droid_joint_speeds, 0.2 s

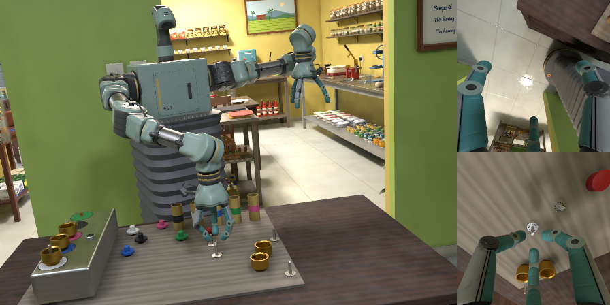R joints 80 10 -100 46 -115 89 94, 636 -118 74, 0 0 -100, -10 100 0, 31, tips 0 -23 146, 20 11 147, -21 12 147. L joints 114 88 -89 124 -130 142 -74, 304 441 337, 0 -1 -100, 53 -85 0, 142, tips 0 82 147, 71 -41 147, -71 -41 147. Torso joints 430. Base. Camera 1654 -521 561, -88 41 -23, 44 89 -10

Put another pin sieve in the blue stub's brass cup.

[0.00, -0.03, -0.01, -0.06, 0.02, 0.01, -0.06, 0.78, 0.000, 0.000, 0.000, 0.000, 0.000, 0.000, 0.000, 0.000, 0.000, 0.00, 0.00, 0.00, -0.01, 0.00, 0.00, -0.01, 0.00, 0.000, 0.000, 0.000, 0.000, 0.000, 0.000, 0.000, 0.000, 0.000, 0.000, 0.000, 0.000, 0.00]
